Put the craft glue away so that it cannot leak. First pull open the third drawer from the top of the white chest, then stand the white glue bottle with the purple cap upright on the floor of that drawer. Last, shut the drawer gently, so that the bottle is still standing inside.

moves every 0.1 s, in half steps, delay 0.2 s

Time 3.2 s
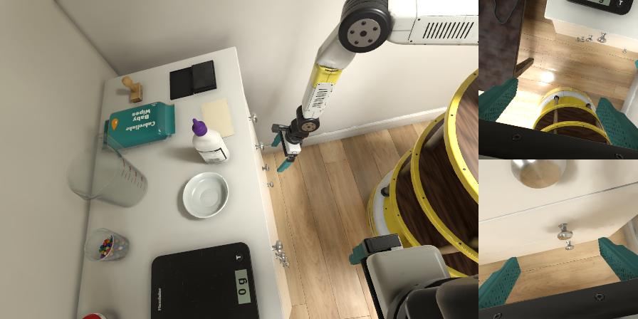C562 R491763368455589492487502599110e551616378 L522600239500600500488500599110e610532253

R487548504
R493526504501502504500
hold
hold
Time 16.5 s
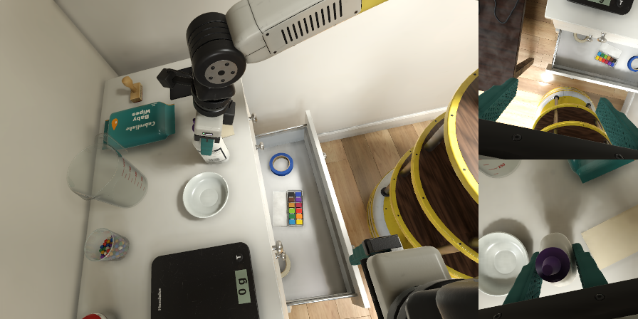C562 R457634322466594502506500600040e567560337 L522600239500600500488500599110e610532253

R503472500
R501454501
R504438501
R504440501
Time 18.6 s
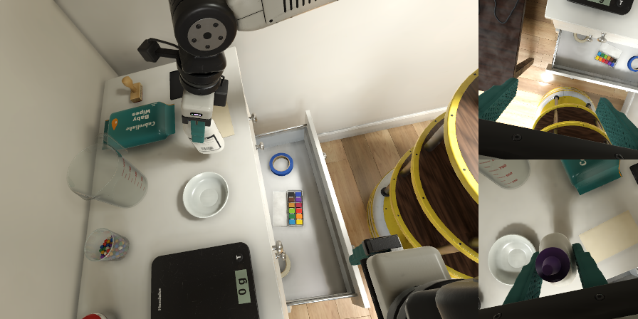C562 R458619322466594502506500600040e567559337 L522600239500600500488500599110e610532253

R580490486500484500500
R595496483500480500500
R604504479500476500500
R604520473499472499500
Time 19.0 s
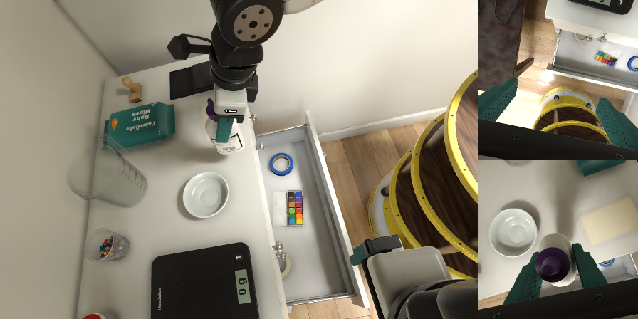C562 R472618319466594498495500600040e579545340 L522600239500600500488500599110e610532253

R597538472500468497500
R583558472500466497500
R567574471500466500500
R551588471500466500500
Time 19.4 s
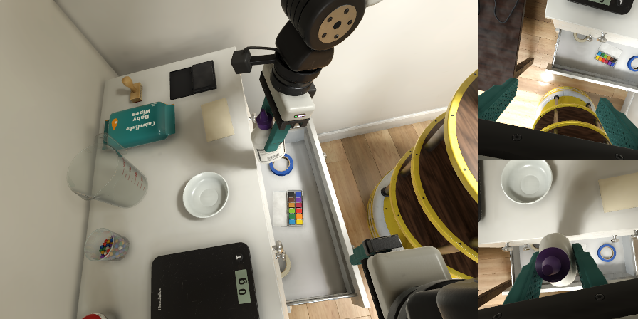C562 R494625314467594491472500596040e595533346 L522600239500600500488500599110e609532253

R534596471499468499500
R519600474499470499500
R512600476500470500500
R510602476500470500500
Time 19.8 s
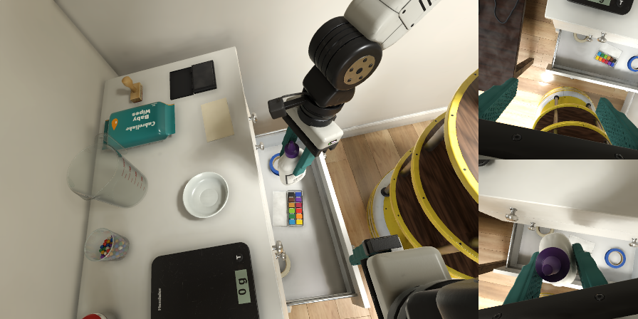C562 R503646307471594482449500586040e594533348 L522600239500600500488500599110e609532253

R510602476500472500500
R508602477500472500500
R508602477500472500500
R508602477499472501500
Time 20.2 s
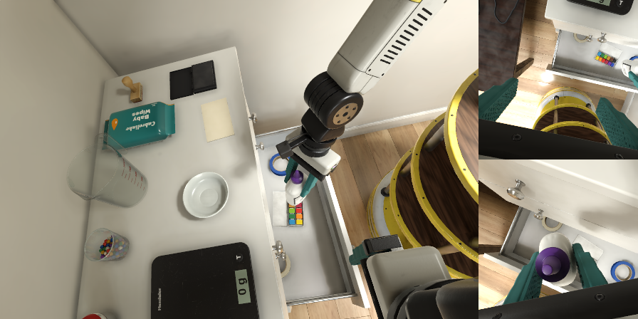C562 R505670302476594477431500572040e581543348 L522600239500600500488500599110e610532253

R508602477499474501500
R507602479500474500500
R508602480500476500500
R508602483499478501500
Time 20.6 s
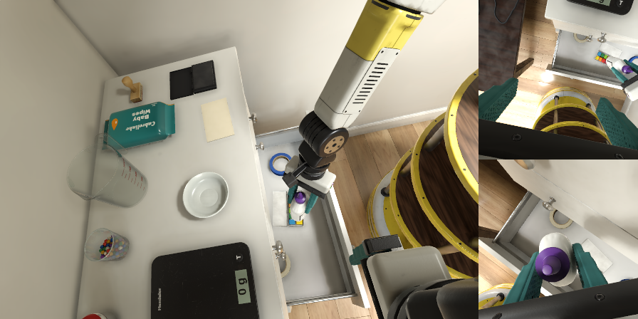C562 R507694296481594472417500556040e566559349 L522600239500600500488500599110e610532253

R507602484499478501500
R507602484500480500500
R507602487500484500500
R506600489500486500500
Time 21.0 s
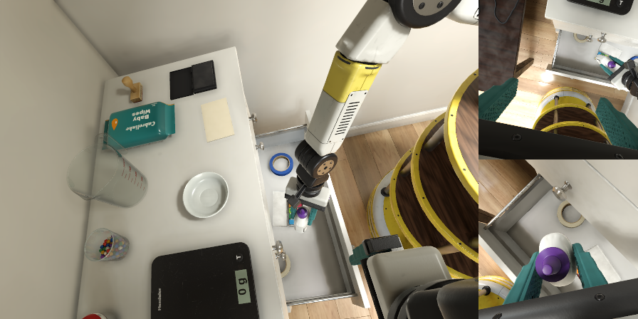C562 R508718292487594469408500540040e555578348 L522600239500600500488500599110e610532253

R506596491501488501500
R506594491500490503500
R507592493499490501500
R506592497500492500500
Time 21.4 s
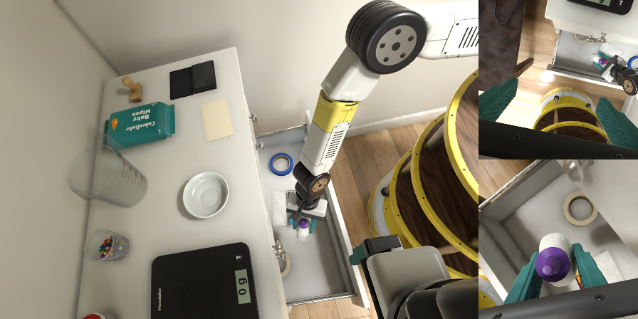C562 R509741289490594468405500530040e549599346 L522600239500600500488500599110e610532253

R504592496500494500500
R504592496499496501500
R504592499500498503500
R504584501501498501500
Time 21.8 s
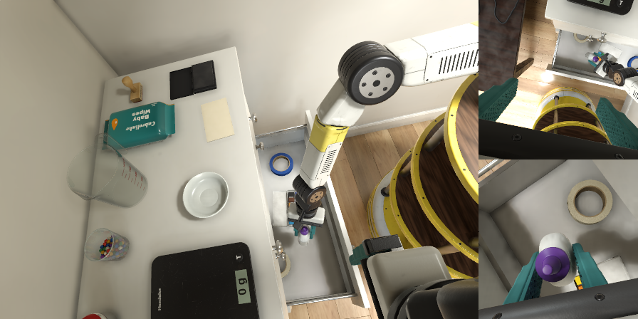C562 R510762288493594467403501524040e547621345 L522600239500600500488500599110e610532253

R503570500
R501550501
R501532501
R501514501
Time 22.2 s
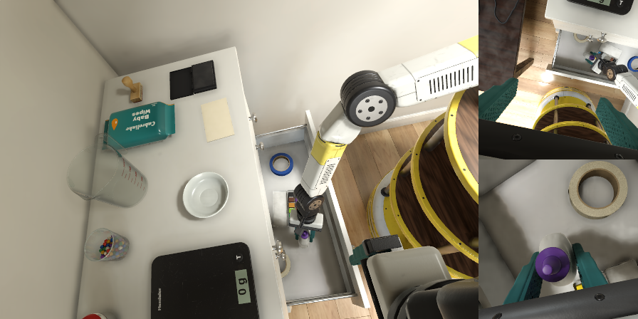C562 R511781288493594467403500522040e550641344 L522600239500600500488500599110e610532253

hold
hold
hold
hold
hold
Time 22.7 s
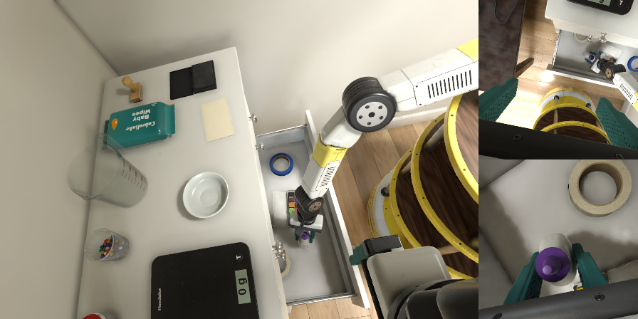C562 R511784288492594467403500522040e552646344 L522600239500600500488500599110e610532253

R500496500
hold
R500496500
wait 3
R501500501
R501504501
R501506501
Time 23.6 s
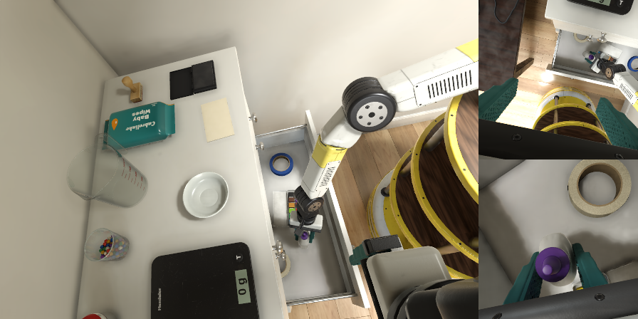C562 R510784288492594467403500522040e552646344 L522600239500600500488500599110e610532253

R503506500
R503506500
R500506500
R500506500
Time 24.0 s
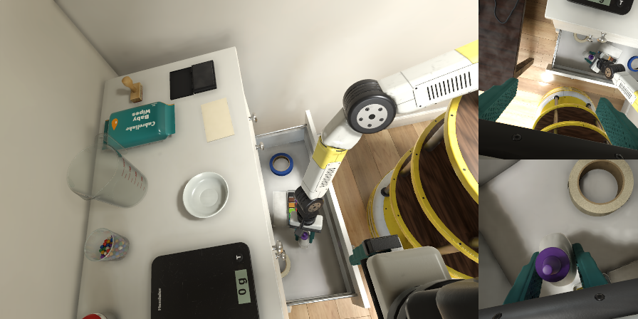C562 R511786288493594467403500522040e552648343 L522600239500600500488500599110e610532253

R503496500
hold
hold
hold
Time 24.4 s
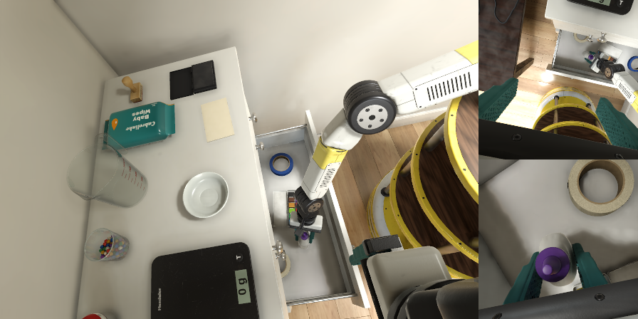C562 R510786288492594467403500522040e553649343 L522600239500600500488500599110e610532253

hold
hold
R500498500500500500534
hold
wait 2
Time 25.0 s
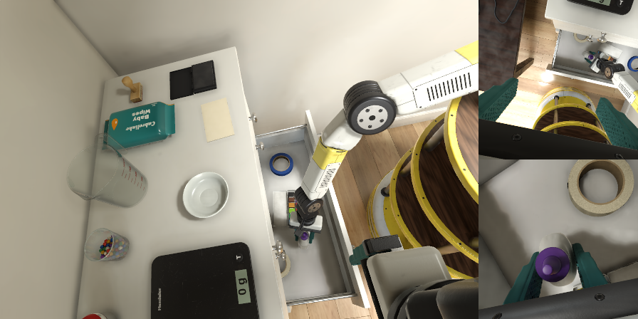C562 R510786288492594467403500522040e553649343 L522600239500600500488500599110e610532253

hold
hold
R501496501
R503484503500504500500
R503466506500508500500
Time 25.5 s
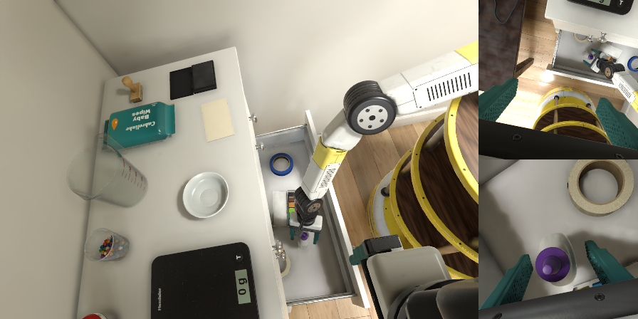C562 R510786288493594467403500522074e553649343 L522600239500600500488500599110e610532253

R502444507500514500500
R502426507501518499500
R503410511501522496500
R507400515501526496500
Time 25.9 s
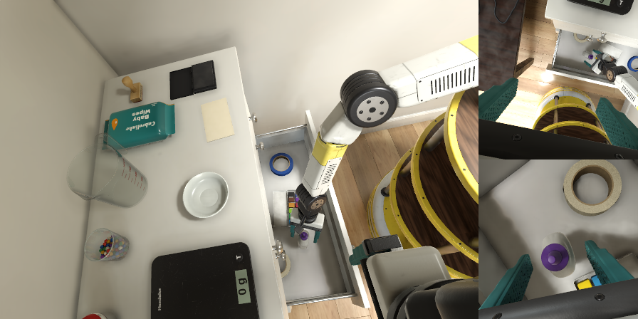C562 R510777289490594468405500531074e550640343 L522600239500600500488500599110e610532253

R517404525503530497500
R529416531504534496500
R543438539503536494500
R553460546504534496500
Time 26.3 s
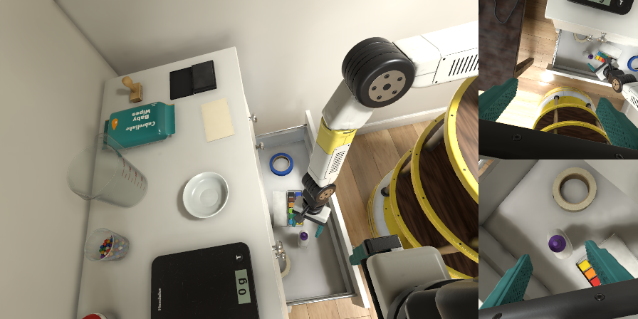C562 R513756293485595472414501551074e548614339 L522600239500600500488500599110e610532253

R563480553504534496500
R570492557503536497500
R574500561503536497500
R576504563504534496500
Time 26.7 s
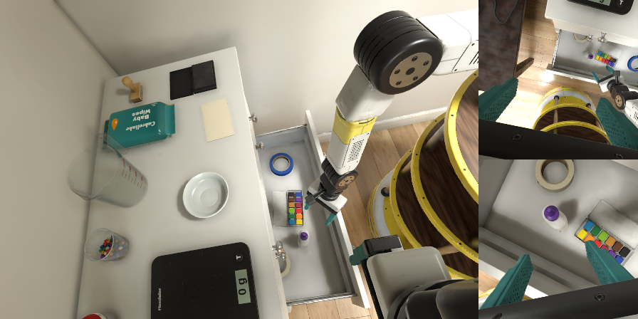C562 R525749304481596479431502572074e550598334 L522600239500600500488500599110e610532253

R576506563504534496500
R576506560503536497500
R567516554503534497500
R553530546501532496500
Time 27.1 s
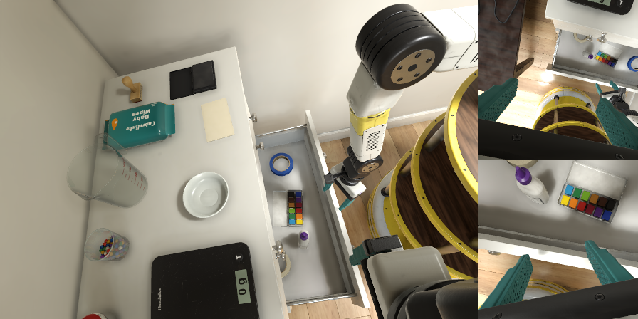C562 R541749319479597487454502589074e551596335 L522600239500600500488500599110e610532253

R534550531501530496500
R516568515503526497500
R501568504504522499500
R493558502503516500500
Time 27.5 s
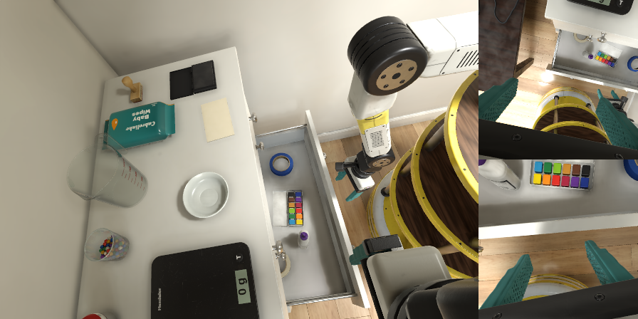C562 R551758327479598494477501597074e549604338 L522600239500600500488500599110e610532253

R483538500500510500500
R476518499500506503500
R473506496499502504500
R470500496499500504500
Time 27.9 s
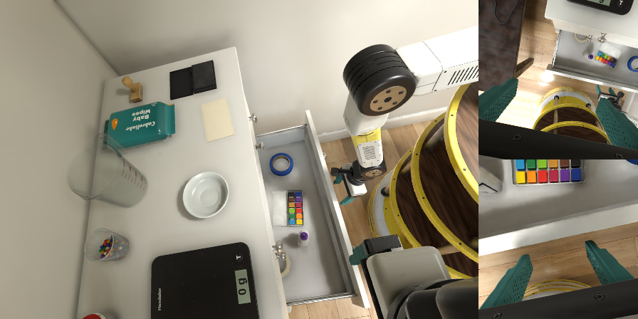C562 R548770328479598497488500599074e548616336 L522600239500600500488500599110e610532253

R460498498499500507500e499504507
R441500495499500513500e500506506
R425500494500500517500e500510503
R421500493499500518500e500514503
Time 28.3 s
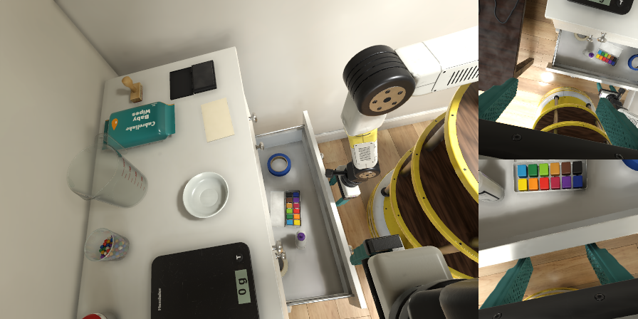C562 R541770327475597497488500599074e548617336 L522600239500600500488500599110e610532253

R418500493497500520500
R416500491497500520500
R418500493497500520500
R418498493497500520500
